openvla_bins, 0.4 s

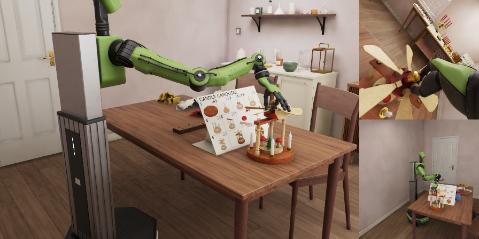R 404 -51 1579, -18 96 21, 68 28 -68, 55, tips 24 36 125, 21 58 125, 4 153 102, -18 144 98. Base. Camera 672, -2 -95 -30

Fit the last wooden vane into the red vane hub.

128 128 128 128 128 128 174 129 111 130 127 140 131 128 128 128 128 128 128 128 128 128
